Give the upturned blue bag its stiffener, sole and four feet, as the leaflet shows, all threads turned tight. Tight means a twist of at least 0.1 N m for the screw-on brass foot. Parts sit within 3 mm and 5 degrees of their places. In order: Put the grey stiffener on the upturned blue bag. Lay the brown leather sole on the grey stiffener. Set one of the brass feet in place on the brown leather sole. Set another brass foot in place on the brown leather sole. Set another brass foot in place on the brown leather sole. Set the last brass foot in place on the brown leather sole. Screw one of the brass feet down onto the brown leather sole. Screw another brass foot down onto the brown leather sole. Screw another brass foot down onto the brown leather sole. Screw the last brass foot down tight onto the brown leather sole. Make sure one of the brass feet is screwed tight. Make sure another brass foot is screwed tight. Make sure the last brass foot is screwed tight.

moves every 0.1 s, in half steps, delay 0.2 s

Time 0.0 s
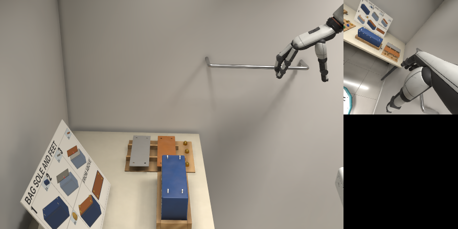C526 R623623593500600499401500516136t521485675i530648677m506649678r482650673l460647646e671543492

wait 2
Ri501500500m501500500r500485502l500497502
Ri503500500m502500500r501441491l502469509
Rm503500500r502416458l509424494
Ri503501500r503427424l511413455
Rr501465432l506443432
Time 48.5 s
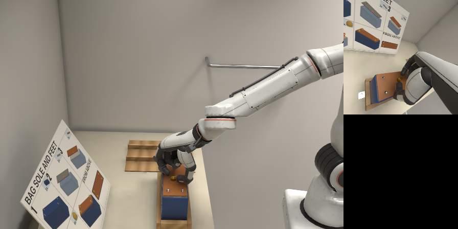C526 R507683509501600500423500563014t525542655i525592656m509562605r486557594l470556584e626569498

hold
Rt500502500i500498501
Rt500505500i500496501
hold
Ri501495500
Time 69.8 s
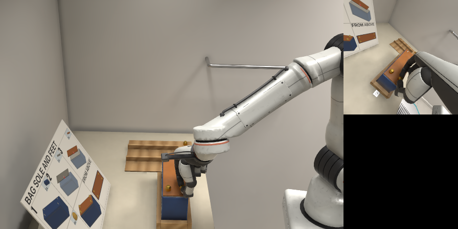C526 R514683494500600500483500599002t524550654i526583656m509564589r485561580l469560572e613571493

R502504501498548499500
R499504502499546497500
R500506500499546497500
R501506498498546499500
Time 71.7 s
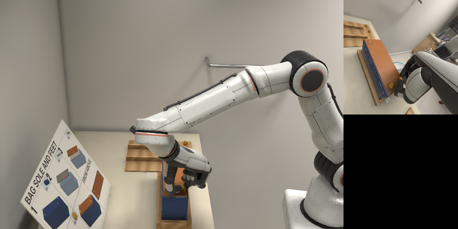C526 R514683493500600500581500558004t525548654i526583655m509564589r485561580l469560572e585582489

R503472504t500494500i499506500m500499502r500499502l500499502
R504454514t500494501i499506501m500499508r500500505l500500504
R505454549t500496501i499505501m500497511r500498505l500498505
R507464586m500498511r500497509l501497508
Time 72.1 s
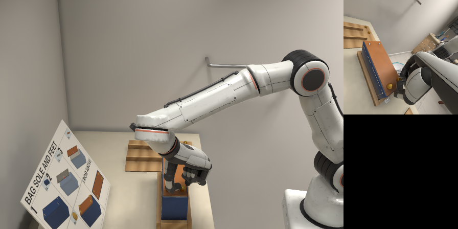C526 R514679494500600500581500559010t525544654i525587655m509564590r485560581l468559573e586582489

R509480606500502500500m500500508
R510494613500504500500m500501505r500501505l501500504
R510500618503504499500r500500503l501500502
R509500620503506499500r500500503l501500502
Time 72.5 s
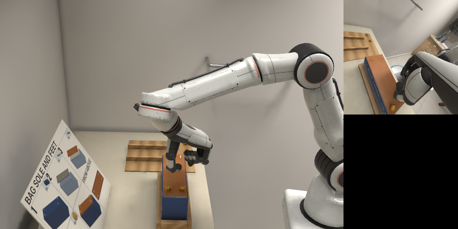C526 R516673512500600499582501558013t525542655i525591656m509562603r486557590l469556582e590579495

R510500618503508499500m500500501r500499502
R510500618503508499500r500499502l501499501
R510498618502508501500
R510498618502510501500
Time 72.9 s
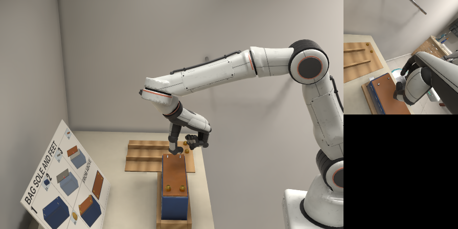C526 R518673537500600499584500554013t525542655i525591656m509562605r486558593l469556584e591579502

R508500617503510499500
R508500617503510499500
R510500618504510500500
R509500615503508502500
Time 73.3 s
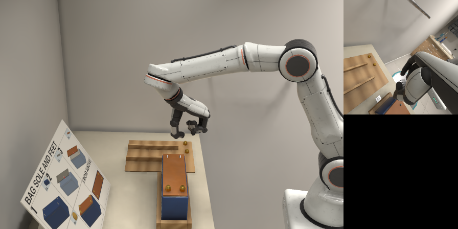C526 R520673562501600499588500547013t525542655i525591656m509562605r486557594l470555584e588581511

R509500615503508502500
R509502615502508501500
R508518608502508501500
R507542598503508499500
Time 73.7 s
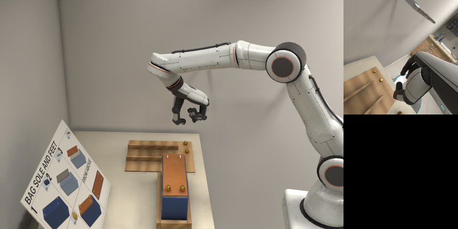C526 R521673585500600499591500542013t525542655i525591656m509562605r486557594l470555584e584586522

R506574572504506500500
R503598543503504502500
R502604522
R499596513
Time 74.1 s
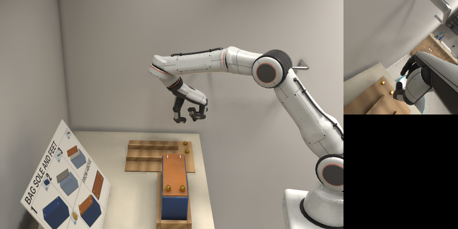C526 R523685606501600499593500536013t525542655i525591656m509562605r486557594l470555584e578595533

R500574504
R500550500502500501500
R501524498
R499508497
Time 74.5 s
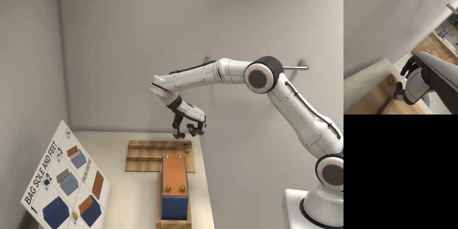C526 R524704609501600499593500536013t525542655i525591656m509562605r486557594l470555584e574602538

hold
hold
hold
hold
hold
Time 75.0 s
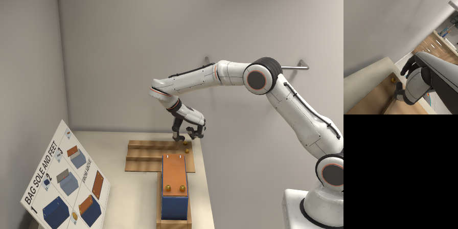C526 R523706609500600500593500536013t525542655i525591656m509562605r486557594l470555584e573603538

R502498497
hold
R502498497
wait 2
R495508509
R490518517
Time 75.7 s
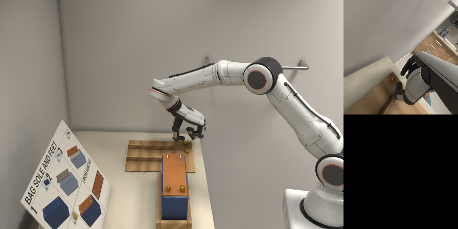C526 R523706609500600500593500536013t525542655i525591656m509562605r486557594l470555584e573603538

R493530517
R498532508
R502526501
R501516498
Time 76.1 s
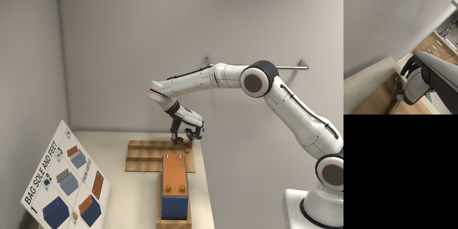C526 R522710612501600500593499536013t525542655i525591656m509562605r486557594l470555584e571607540

R501508498
hold
hold
Rt500502500i500498501
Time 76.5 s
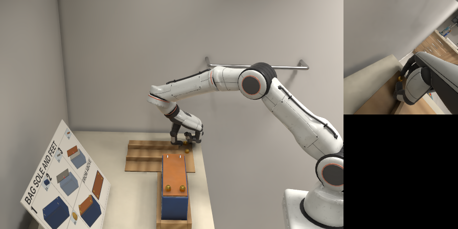C526 R522714612500600500593500535013t525542655i525591656m509562605r486557594l470555584e570608541

Rt499505500i500496501
Rt500504500
Rt500504500i500496501
Ri500496501
Rt500502500i500496501
Rt500503500i500496501
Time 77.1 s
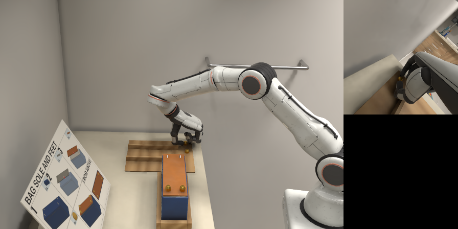C526 R522714612500600500593500535007t524546655i525588656m509562605r486557594l470555584e570608541

Rt500503500i500496501
Rt500500499i500499500
Rt501503498i501497499m500500497r500501497l500501498
Rt501507497i501494497m500499495r500500496l501500496
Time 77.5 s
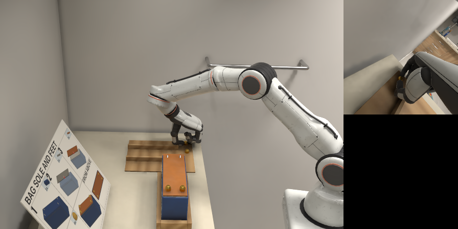C526 R522714612500600500593500535003t524548655i525584656m509562605r486557594l470555584e570608541

Rt501508497r500500496l501501496
Rt501508497i501493497m500500495r500500496l501501496
Ri501493498m500500495r500500496l501501496
Rr500501496
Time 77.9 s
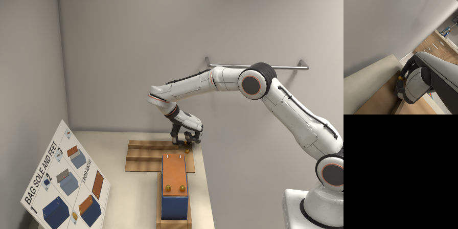C526 R521714612500600500593500536002t525549654i526583655m509561601r486557590l470556581e570608541

Rm500500496r500501496l500501497
Rm500500496r500501496l500501497
hold
Rm500501496r500501496l500501497
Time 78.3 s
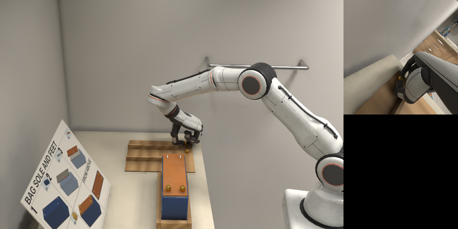C526 R521714612500600500593500536001t525549654i526583655m509561596r486557585l470557577e570608541

hold
hold
Rm500502498r499502499l500501499
hold
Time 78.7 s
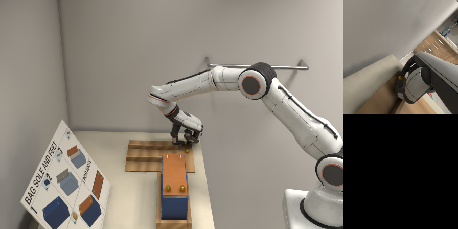C526 R521714612500600500593500536002t525549654i526583655m509562591r486558581l469559573e570608541

hold
R503490499r500502499
R502474497
R502446497t501506498i501494498
R501424494500498500500t500503499i500497499
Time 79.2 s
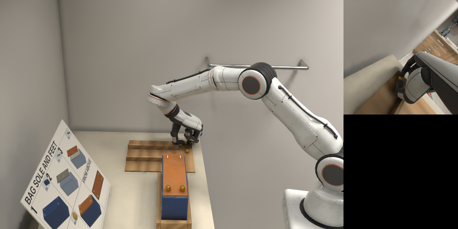C526 R522713612500600500593500536003t525549654i526583656m509564589r486561580l469560572e570608541

R500406488500488500500
R500396484500474500500i501496498
R497390480500462500500t501505498i501495497
R499398474501456498500t501506498i501494497
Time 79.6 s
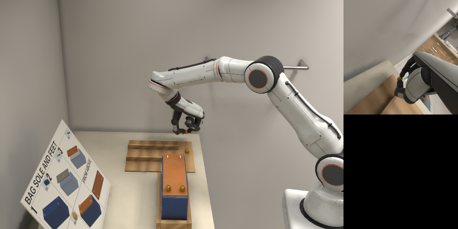C526 R521696610500600500591500542003t524549654i525583656m509564589r486561579l469560572e574602537

R493416450501448498500t501507497
R486438426500444500500i501493497
R483466408500442500500t501507497
R482488398501442498500t501508497i502491496
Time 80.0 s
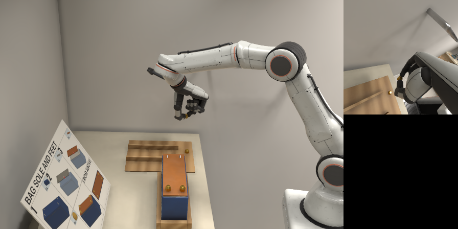C526 R520676602500600500570500572003t525549654i526583656m509564589r486561579l469560572e585587526

R482500393501442498500
R481502391500442500500
R481500391499446502500
R483500396497452501500
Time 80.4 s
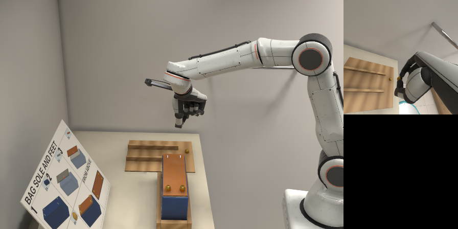C526 R515674580501600501532499595003t525549654i526582656m509564589r486561579l469560572e598577512

R481502395497456501500
R482504398497464501500
R484508406497478501500
R486512423
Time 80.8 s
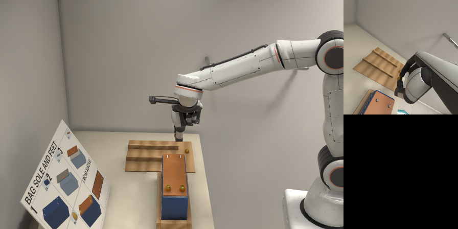C526 R510675558501600501497499600003t525549654i526582656m509564589r486561579l469560572e609572504

R490512448
R494510469
R498504487
Rt501507497i501493497
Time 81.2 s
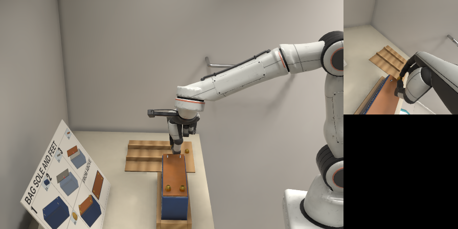C526 R507677543501600501490499599003t525549654i526582656m509564589r486561579l469560572e610572501

Rt501504499i500496499
R502500501499500502500i500497499
Rm500500501
Rr499500500
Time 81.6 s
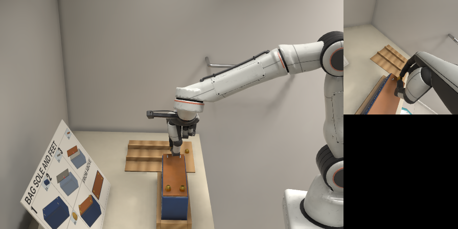C526 R507678542501600500490500600003t525549654i526582657m509564589r486561579l469560572e609572500

Ri501496498m500499501l501499501
hold
hold
hold
R502498501
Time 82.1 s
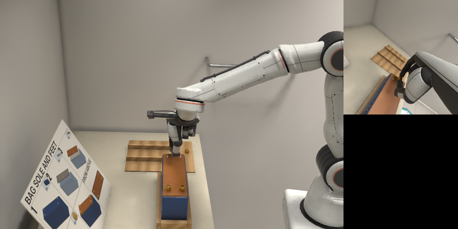C526 R507678542500600500490500600003t525549655i526583657m509564590r485561580l469559573e610572500

R503498504
hold
hold
hold
R491506500
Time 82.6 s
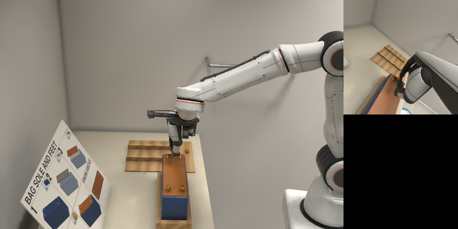C526 R507678542500600500490500600003t525549655i526583657m509563590r485561580l469559573e610572500

R480514498
R480516498
R488516498
R494514499
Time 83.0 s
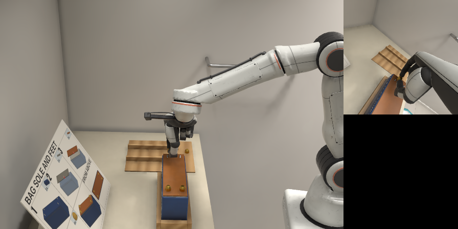C526 R504680542500600500490500600003t525549655i526583657m509563590r485561580l469559573e607572501

R498512499500502500500
R503506499499518502500
R504504497499536502500
R503504499500546500500t500504499m500500501r500499501l501500501
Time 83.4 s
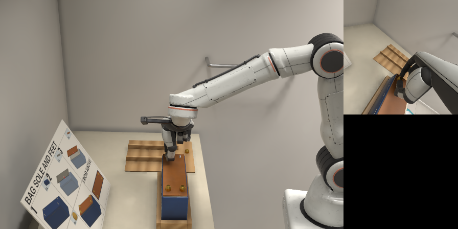C526 R503683542500600500493500600002t525549655i526582656m509563590r485561580l469559573e603573501

R503504502500548500500m500500503r500499502l501500502
R502504501498546499500m500499504r500499503l501499503
R502506501498546499500m500499504r500499503
R500506500499546497500m500499503r500499503l501499502
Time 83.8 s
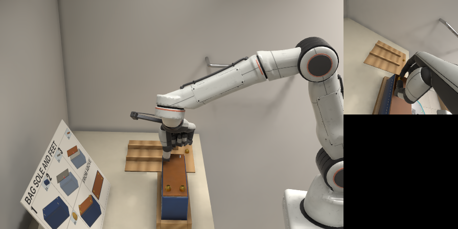C526 R503683541499600500522500598002t524549655i526582656m509563591r485560581l469559574e596576501

R501506498499546497500m500500503l501499502
R504506497498546499500r500499502
R505506498498546499500t502504499l501500502
R504506500498546499500
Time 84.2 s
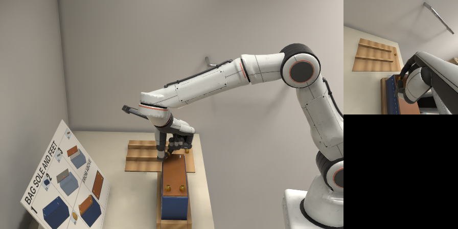C526 R502683541500600500557500582002t524549655i526582656m509562596r486559585l470557577e585581502

R502508501498546499500
R502508501498546499500
R503508502498544499500
R503508502498528499500
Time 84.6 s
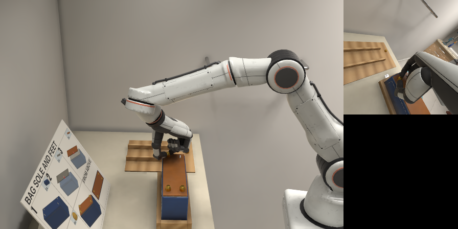C526 R502683540499600500579500561002t525549655i526582656m509562597r486558586l470557578e578587504

Rt501506499i500496499l500500499
Rt501506498m500500499r500501498l500500498
Rt501507498i500495498m500500498
R503506502t501505499i501496499
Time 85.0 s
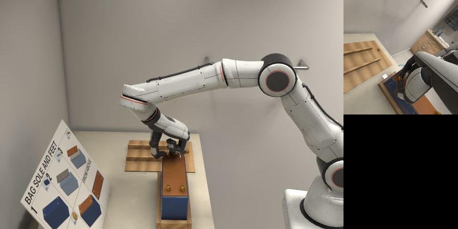C526 R502683540500600500590500543002t524549654i526582655m509562596r486558586l469557578e573590507

R503504502t500502500i500499500m500500501r500500501l500500501
R503502502t500499500i500501500r500499502
Rt500498500
R503500502t501498500i500502500
R503498502t500497500i499503500
R503490502t500494501i499507500m500500501r500500501l501500501
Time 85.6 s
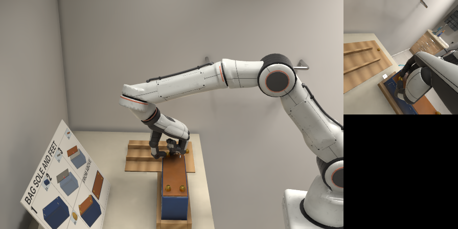C526 R502683540500600500590500543005t524547654i526583655m510562596r486558586l469557578e573590507

R504470505t500494501i499507501m500500503r500500503l501500502
R507450516t500497500r500498504
R522452547m499499507r500498504l500500502
R536466582r500500503l500500502
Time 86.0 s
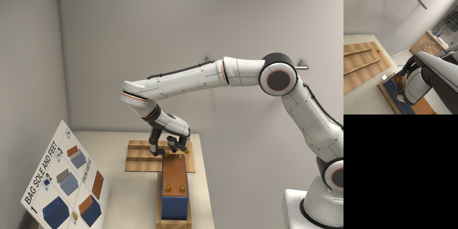C526 R503679541500600500590500543014t524541655i525590656m510562598r486558588l469557579e574590507

R544482605t500501500r500500503l500500502
R548494611m500501502l500500502
R548502611r500500502l501500502
R547504613l501499502
